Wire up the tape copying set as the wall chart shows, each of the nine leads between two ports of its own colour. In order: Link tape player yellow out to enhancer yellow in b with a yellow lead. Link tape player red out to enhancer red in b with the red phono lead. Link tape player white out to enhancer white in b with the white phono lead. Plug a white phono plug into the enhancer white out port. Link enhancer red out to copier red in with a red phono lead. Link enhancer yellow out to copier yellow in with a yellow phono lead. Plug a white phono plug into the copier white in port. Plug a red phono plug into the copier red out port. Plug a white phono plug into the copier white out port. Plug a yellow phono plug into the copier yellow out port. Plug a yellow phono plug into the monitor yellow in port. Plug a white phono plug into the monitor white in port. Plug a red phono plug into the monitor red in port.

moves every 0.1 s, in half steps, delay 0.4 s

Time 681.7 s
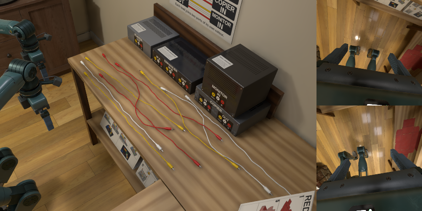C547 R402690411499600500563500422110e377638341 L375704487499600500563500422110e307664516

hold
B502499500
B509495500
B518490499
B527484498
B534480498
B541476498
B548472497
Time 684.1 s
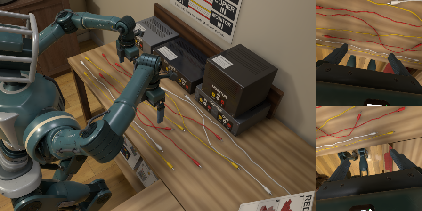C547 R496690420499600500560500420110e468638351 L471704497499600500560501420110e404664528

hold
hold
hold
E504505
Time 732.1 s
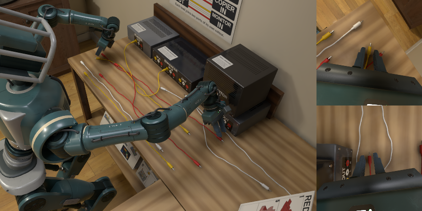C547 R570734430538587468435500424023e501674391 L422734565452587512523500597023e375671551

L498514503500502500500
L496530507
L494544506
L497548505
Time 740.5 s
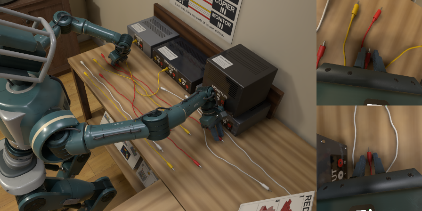C547 R570745433536587465431500428023e501679396 L445744556463587533567500575021e392675545

L504504498500500500500
hold
R500504500500500500477 L503504499500500500479
hold
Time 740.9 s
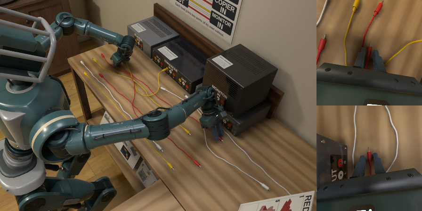C547 R570745433536587465431500428023e501679396 L447745554463587533567500575021e396676543

hold
hold
hold
hold
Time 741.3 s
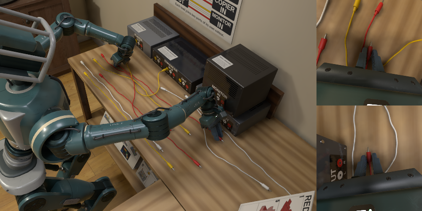C547 R569745432536586465431500428013e501679396 L447745553463586534566500575012e396676543

R497494501 L498494499
R491480499500498500500 L498484496500502500500
R482456496500496500500 L494464491e491472499
R474440496500494500500 L492450486500506500500
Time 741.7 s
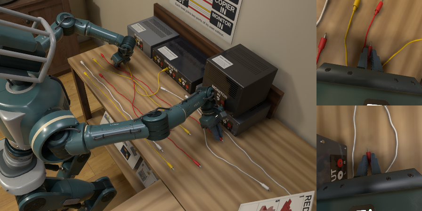C547 R569745433536586465431500428011e501679396 L447745553463586534566500575011e396676543

R464432509500490500500 L494438487500514500500
R453434523500484500500 L497436493500522500500
R439444550499472502500e489458484 L505438508500536500500
R428456571499464502500e490464501 L514446520502548501500
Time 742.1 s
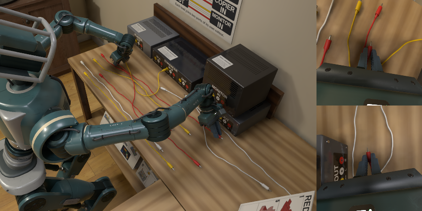C547 R567739432537586466432500426011e501676393 L447740552463587534567499574011e395673543

R422468589499458502500e492472514 L523458531502558501500
R422474597500454500500e493478524 L526470537502562501500
R423480603500452500500e491480534 L529480541500564500500
R424486606500452500500e491486541 L529486541500564500500
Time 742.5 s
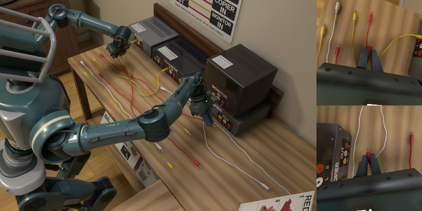C547 R556726439542586472445500417011e500668387 L447727552472587541581499558011e391666543

R427492608502452501500e491492549 L529492541500564500500
R431498613502452501500e489496557 L529498541500564500500
R436506616500452500500e487502567 L529508541500564500500
R439514615500454500500e486510569 L529516541503564499500
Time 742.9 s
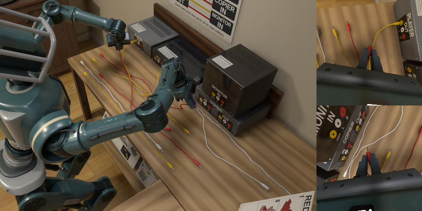C547 R541721457548586485471500404011e498662392 L452721559489586549597500522011e385662545

R444520615500454500500e483516569 L529520541503564499500
R447522618500452500500e480522572 L530524539500562500500
R453526615502454501500e478526571 L533532539500558500500
R460530607503458499500 L533536539500552500500
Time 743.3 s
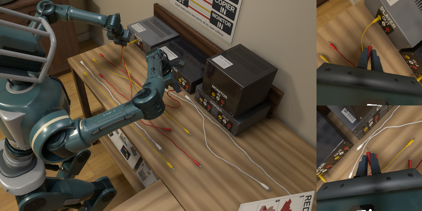C547 R525721484550586505510499401011e496661404 L459721568515587548595500470011e377664549

R481536585503466499500 L530536532500540500500
R499538563501476498500 L527536526501530498500
R514538539500484500500 L525532517503518499500
R519532523500490500500 L519528514502510501500
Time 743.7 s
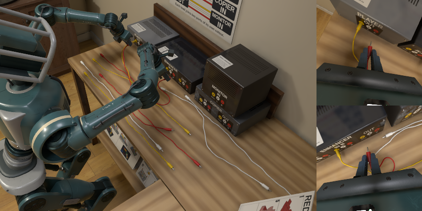C547 R514725505546587519539499408011e491666420 L464726576532587538577500436011e372670551

R517522510 L514518508
R510514506 L507508504500502500500
R505506503 L502502501
hold
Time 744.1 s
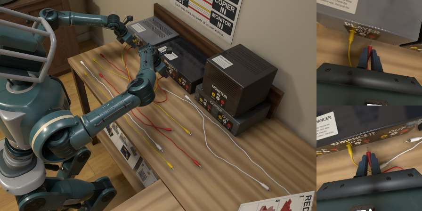C547 R513734520541587528557499418011e488673429 L471735582541586530560500420011e375676552

hold
hold
R503502502 L503504502
R510504504 L507508507500502500500
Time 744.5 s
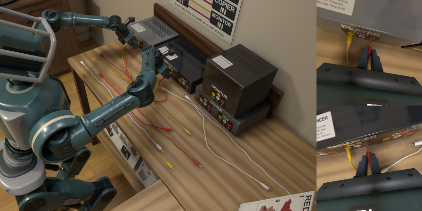C547 R515736521541587529558500418011e487676431 L472736583541586529558500419011e377678552

R512506507502498501500 L511510509
R514506508 L511506509
R514502508500500500500 L513502510
R517500510 L516500512
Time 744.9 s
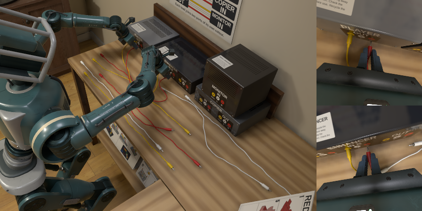C547 R515737522541587529558500418011e487677431 L472737583541586529558500419011e377678552

R522500514 L521500515
R524500515 L523500516
R520500513
R517500510 L514502511
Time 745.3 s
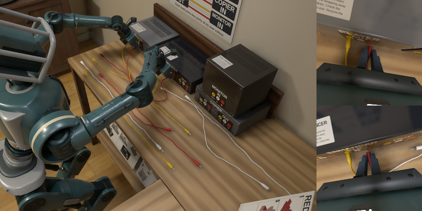C547 R518737523540587529558500419011e486679433 L475738585541587529557500418011e380679551

hold
hold
hold
R505500503 L505500503501500498500
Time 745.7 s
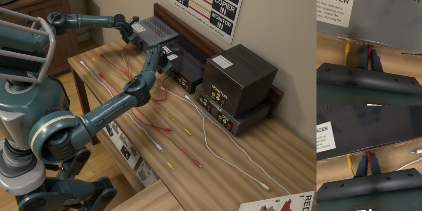C547 R520737525539588528558500419011e484681436 L476738586540587528558500418011e384680550

R498500499500500500500 L498500499
R497500498 L498500499500500500500
hold
hold
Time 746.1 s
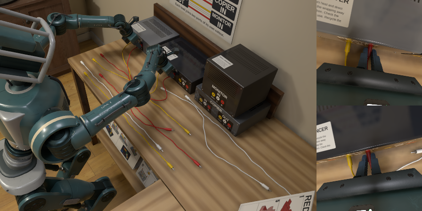C547 R520737525540588528558500419011e484681436 L476738586540587528558500418011e384680550

R498500499500500500510 L498500499500500500510
R498500499500500500509 L498500499500500500509
hold
L500500500
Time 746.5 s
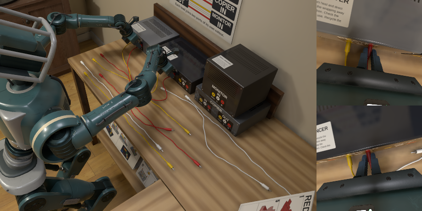C547 R520737525540587528558500419011e485680435 L476738586540588528558500418011e383680550

R499498497
R498490496500498500500 L497492498
R494480494500494500500e506480490 L493482496500496500500
R491468485500480500500 L481466493500484500500
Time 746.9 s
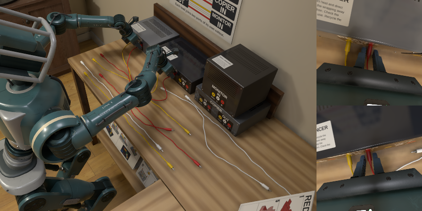C547 R519737524540587528558500419020e485680435 L476738586540587528558500418020e383680550

R491462473500466500500 L469460490500470500500
R494468464502448501500 L457462490501452498500
R499480460500434500503 L450472493500440500503
R505494456500428500500e539512421 L448482497500432500500e497468493
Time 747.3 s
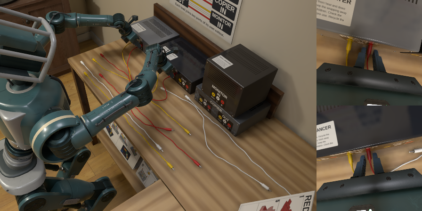C547 R519735524539587529560500420020e486678433 L475736586539587528559500419020e382679550

R508500456500426500500e531522430 L448488496500430500500e505472491
R508502456503426499500e525532443 L448490497500428500500
R508504456502426501500e517534457 L447492498500428500500
R508506456500426500500 L447492498500428500500
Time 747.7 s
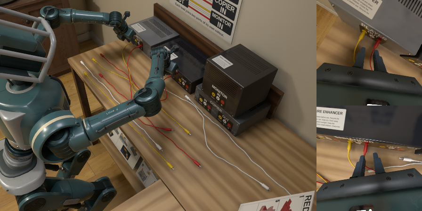C547 R518729516524587542587500451023e494675419 L466728584526587541584500446023e377672551

R507508458501428498500 L447492498500430500500
R507518462501436498500 L454492498500434500500
R506524471500448500500 L463494496500442500500
R502524485500466500500 L473498498500456500500
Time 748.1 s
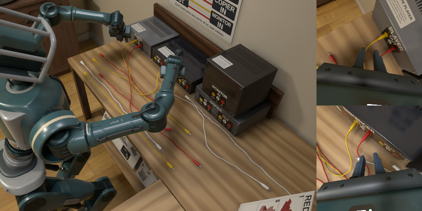C547 R520729506498587550600501502023e499681407 L455726583502587550600500495023e379667549

R501518494500482500500 L485500498500474500500
L494500499500488500500
hold
R499500502 L500500500
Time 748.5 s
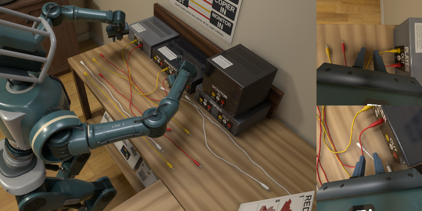C547 R521732499479587546591500541023e500687406 L446724583482587547593500536023e382666548

hold
R499502502501500498497
R498514503501498498500
R493528507500494500497
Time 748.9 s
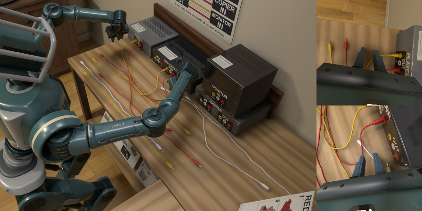C547 R521734499476587544588501548023e500689407 L444724582477587544588499547023e383667547

R491542511500494500500
R493546507499494497500e496514510
R498536503
R499520502
